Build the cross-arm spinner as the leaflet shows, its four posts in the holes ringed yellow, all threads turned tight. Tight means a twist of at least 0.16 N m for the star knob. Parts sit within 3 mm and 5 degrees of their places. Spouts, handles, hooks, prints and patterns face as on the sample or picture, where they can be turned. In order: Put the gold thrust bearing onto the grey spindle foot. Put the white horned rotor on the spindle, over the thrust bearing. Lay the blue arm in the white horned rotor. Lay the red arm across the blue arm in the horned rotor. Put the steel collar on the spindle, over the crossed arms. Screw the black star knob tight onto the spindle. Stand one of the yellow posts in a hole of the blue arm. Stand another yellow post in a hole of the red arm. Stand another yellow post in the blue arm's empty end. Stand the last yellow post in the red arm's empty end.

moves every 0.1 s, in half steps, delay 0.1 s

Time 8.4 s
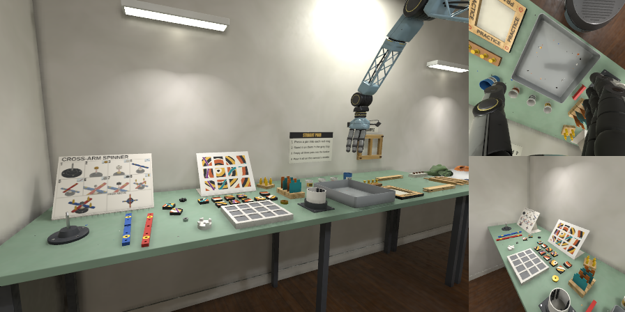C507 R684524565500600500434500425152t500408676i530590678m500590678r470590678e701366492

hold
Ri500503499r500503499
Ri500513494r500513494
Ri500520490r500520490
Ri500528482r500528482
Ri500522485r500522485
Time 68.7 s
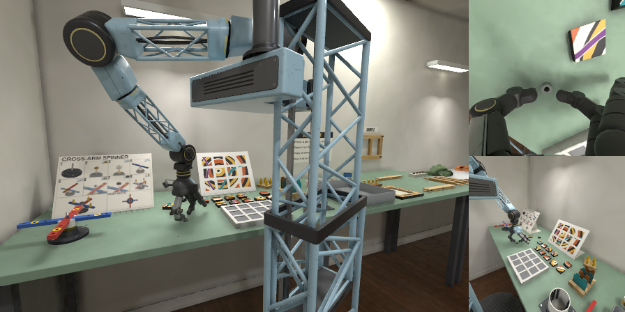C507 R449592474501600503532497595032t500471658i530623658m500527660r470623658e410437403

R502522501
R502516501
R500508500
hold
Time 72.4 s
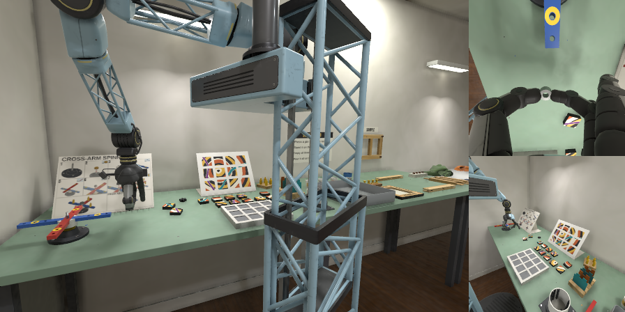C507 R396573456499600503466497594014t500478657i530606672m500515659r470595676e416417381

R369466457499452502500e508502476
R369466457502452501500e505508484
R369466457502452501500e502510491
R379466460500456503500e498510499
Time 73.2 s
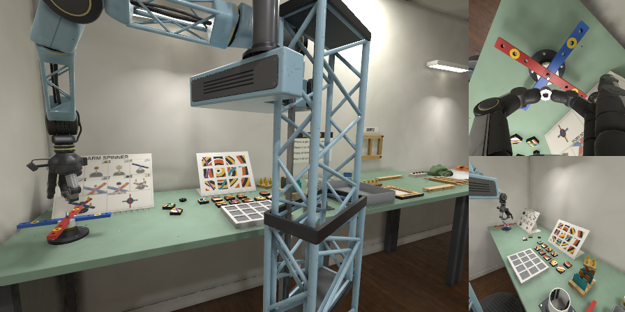C507 R349562441497600503419496558014t500478657i530606672m500515659r470595676e418421376

R494542498499498502500
R500536500
R502520501
hold
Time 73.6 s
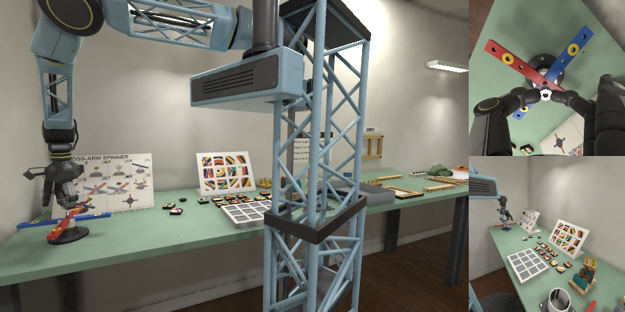C507 R347569440497600502417496556014t500478657i530606672m500515659r470594676e416427378

hold
hold
hold
R502500501499500502500
R503502502495500504500
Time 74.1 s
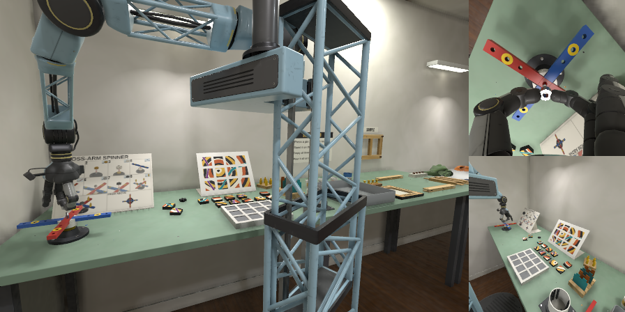C507 R347569440497600502417496556014t500478657i530606672m500515659r470594676e416427378

R505506504493500502500
R504510505493500502500
R500512503
R500512500
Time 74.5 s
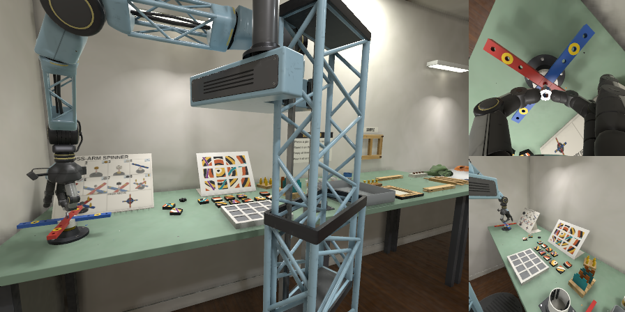C507 R348570441495600498417497556014t500478657i530606672m500515659r470594676e415426382

R501512498
R502510501e500514497
R500512503
R500512500
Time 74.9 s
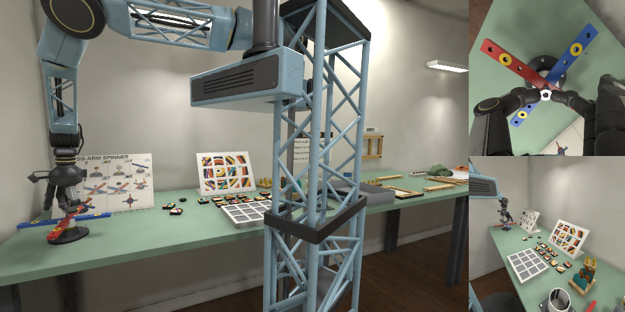C507 R348573441495600498417497556014t500478657i530606672m500515659r470594676e415427382

R500514500
R502514501
R502514501
R500512500
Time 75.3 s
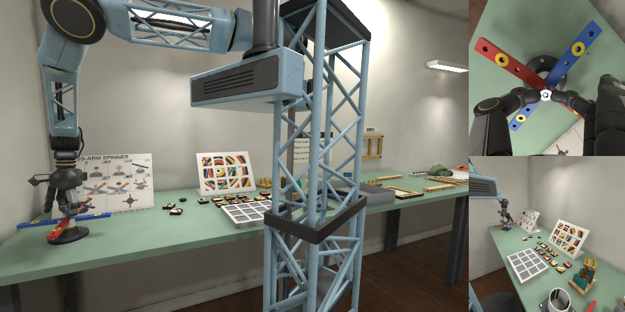C507 R348576441495600498417497556014t500478657i530606672m500515659r470594676e414430383

R500512500
R502508501
R502504501
R500502500
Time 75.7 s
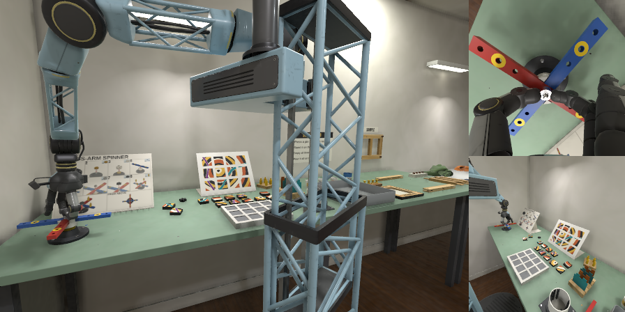C507 R348578441495600498417497556014t500478657i530606672m500515659r470594676e414432383

hold
hold
R500500500t500508496m500486493
R500498500t500503499i500501500m500495498
Rt500499500m500499500
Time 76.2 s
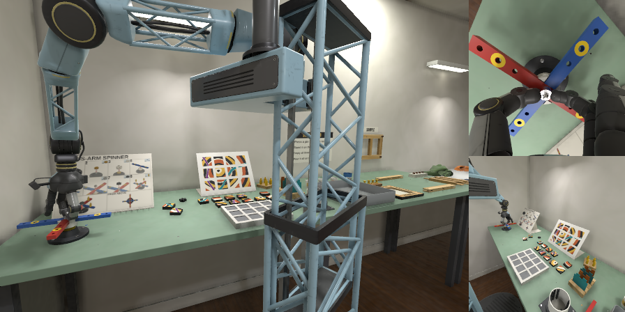C507 R348579441495600498417497556014t500478657i530606672m500516660r470594676e414432384

Rm500500499
Ri500500501m500500499
Rt500499499i500498502m500501499
Rt500497500i500499501m500502500
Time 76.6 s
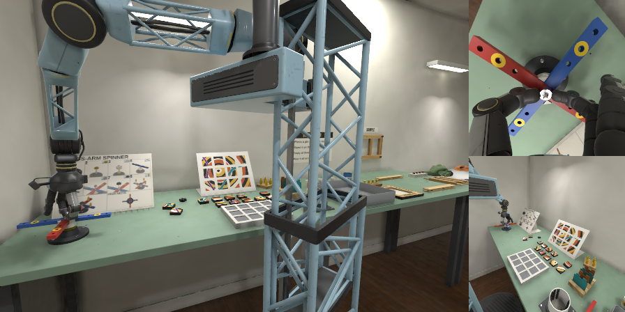C507 R348578441495600498417497556018t500476657i530607671m500517660r470594676e414432384

Rt500493500i500507495m500509500r500510495
Rt500491501i500513491m500511500r500517491
Rt500495501i500510493m500508500r500517491
Ri500514489r500516489
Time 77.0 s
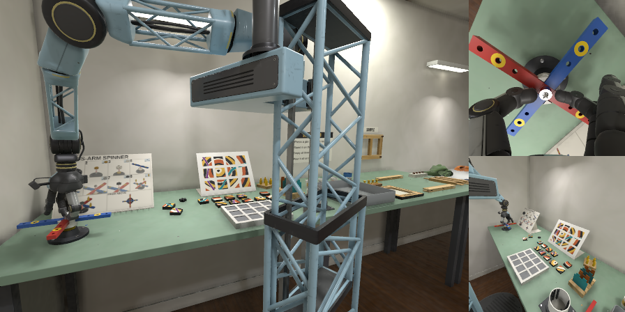C507 R348578441495600498417497556032t500470657i530611668m500526660r470606670e414432384

R502498501t500500501m500500501r500514489
R500484500t500496501i500509492m500503500r500511491
R505470504t500494501i500505496m500505500r500508494
R530468523t500496501i500505496e502470497
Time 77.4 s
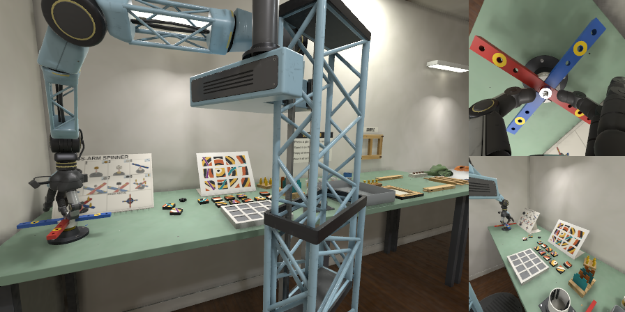C507 R348576441494600498417497556037t500468658i530620661m500529660r470622659e414431383

R563478549501502498500t500498500i500505496e499468507
R590488570500504497500i500502498e497460523
R604494581500504497500e493460538
R612498584500504497500e492466547
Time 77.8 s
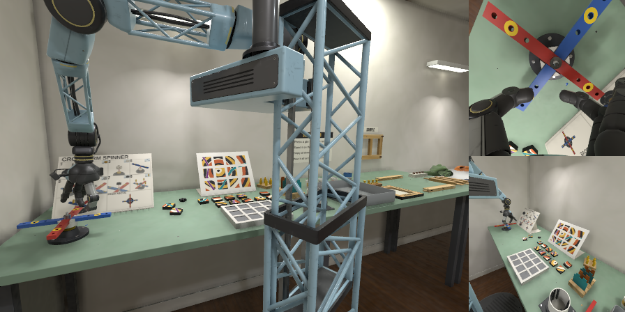C507 R361572451495600498418497558044t500465658i530624658m500533660r470625657e414423385

R613498582501504498500e492468549
R614498581501506498500e492474552
R614496581e492482557
R614496581501504496500e492486559
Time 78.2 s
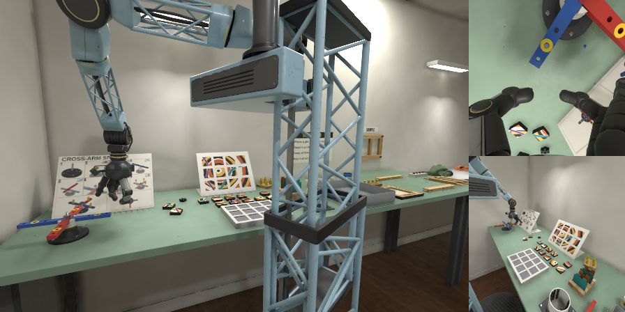C507 R385572468495600499420497560044t500465658i530624657m500533660r470625657e413416395

R615496584501504496500e492490562
R615498584501504496500e492502569
R611500586500504497500e492508572
R606502592500504497500e493516578
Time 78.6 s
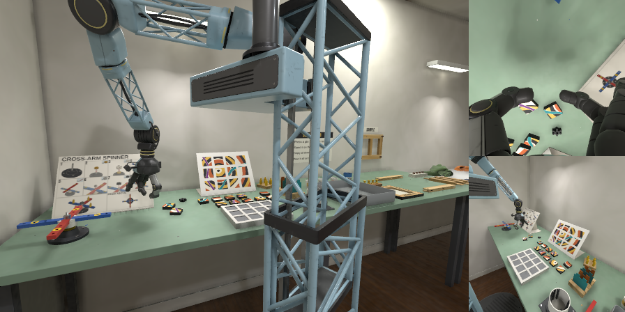C507 R408571485497600499422498562044t500465658i530624657m500533660r470625657e411414409

R601506598501504496500e495524585
R586512607e496532593
R568520615e501542604
R543528627501500498500e503554601
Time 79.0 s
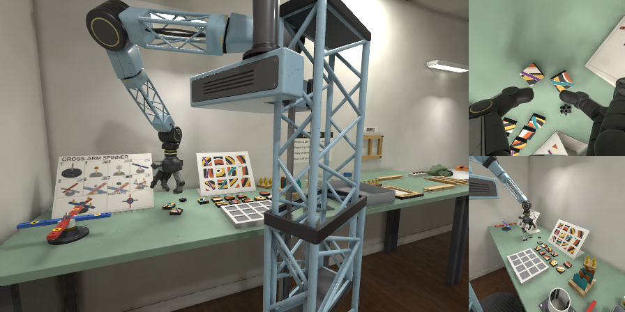C507 R428573506499600499423499564044t500465658i530624657m500533660r470625657e410418427

R522538628502500497500
R502540615
R492540595501498498500e513556571
R491536561e509548545
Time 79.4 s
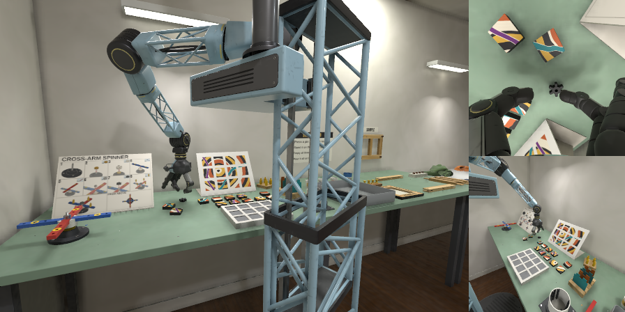C507 R432581531500600499423501564044t500465658i530624657m500533660r470625657e412430447

R494532531e506536522
R495518509
R499508502
hold
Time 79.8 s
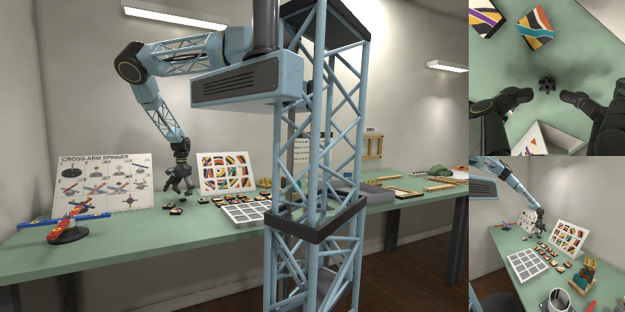C507 R431586537501600500422501563044t500465658i530624657m500533660r470625657e413438454

hold
R502516501502488501500
R503532502502476501500
R503540502
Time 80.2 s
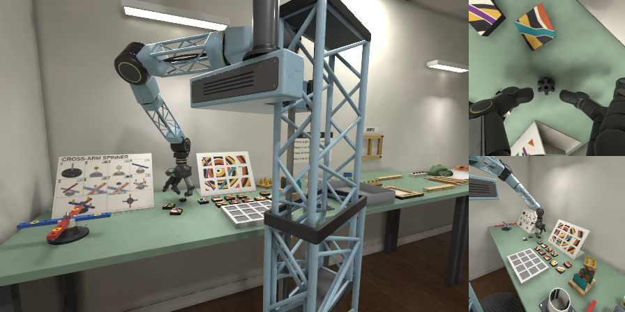C507 R431588537500600500419500559044t500465658i530624657m500533660r470625657e413438454

R502532501500492500500
R500522500e502522501
R500516500
R500510500
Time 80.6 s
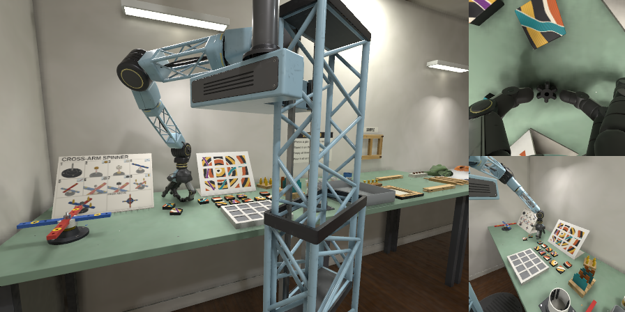C507 R431594537500600500415500553044t500465658i530624657m500533660r470625657e414443456

hold
hold
hold
Rt500504500m500498500
Rt500507500m500495500
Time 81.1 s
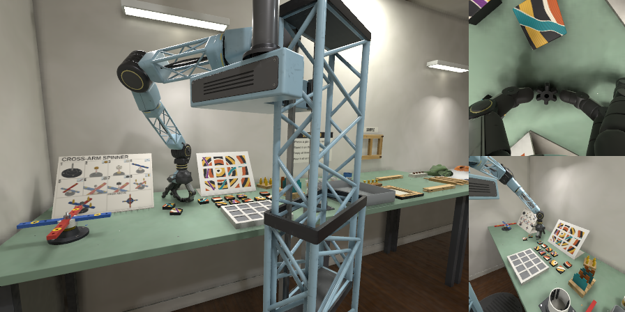C507 R431595537500600500416500554044t500465658i530624657m500533660r470625657e414445456

hold
Rt500505500m500495500
Rt500503500m500495500
Rt500498500m500499500
Rt500501499i500497502m500494498r500498501
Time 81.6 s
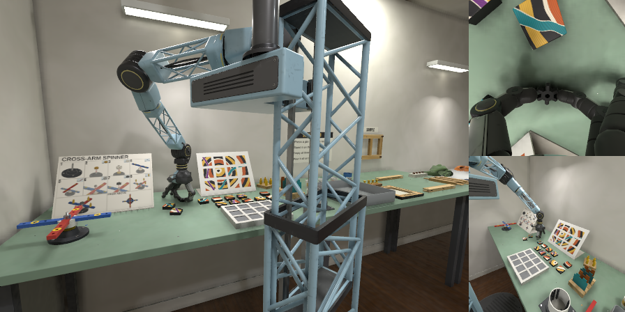C507 R431595537500600500416500554033t500471658i530624657m500528660r470625657e414445456

Rt500505497i500493506m500489495r500494505
Rt500508496i500493506m500486493r500492506
Ri500492506m500488495r500492506
Rt500510497i500492506m500487495r500492506
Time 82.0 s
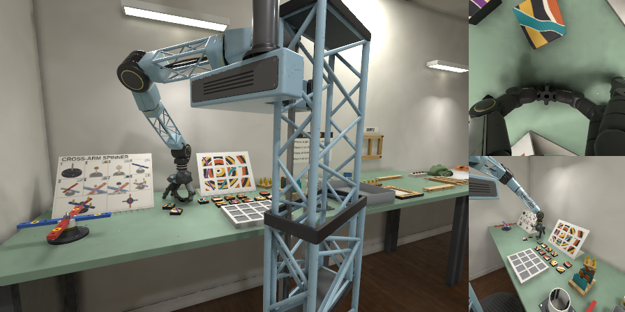C507 R431595537500600500416500553030t500471657i530618663m500525659r470618662e414445456

Ri500492506r500492505
Rt500510496i500492505r500492505
R500498500i500492505m500487495r500492505
R501482498i500492505r500492505
